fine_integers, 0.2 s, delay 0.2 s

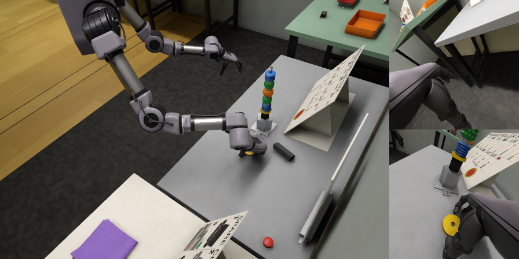R 505 -465 723, -8 16 -98, 94 34 -2, 34, tips 16 13 112, 24 80 114, 5 43 74, -11 40 66, -27 38 59. L 613 171 668, 0 0 -100, -100 0 0, 96, tips 15 12 123, 26 -105 124, 5 -106 125, -16 -106 122, -40 -102 103. Base. Camera 194 -1187 1705, 8 68 -73, 97 -21 -8
50528,-46507,72286,-17087,-24429,-1227,3416,1551,1262,11243,2385,8019,11351,500,4336,7377,-1135,4048,6557,-2713,3801,5924,61255,17133,66806,-22216,22209,-1,9600,1504,1197,12309,2592,-10542,12444,500,-10619,12530,-1612,-10633,12168,-3972,-10203,10318,0,0,0

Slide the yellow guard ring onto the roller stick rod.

50507,-46503,71765,-17084,-24428,-1232,2245,1553,2134,10861,2360,7143,10966,500,4337,7388,-1154,4009,6540,-2742,3795,5933,61274,17145,66784,-22215,22210,2,9600,1500,1196,12309,2592,-10541,12444,500,-10617,12530,-1612,-10633,12168,-3972,-10201,10319,-3,-2,-1
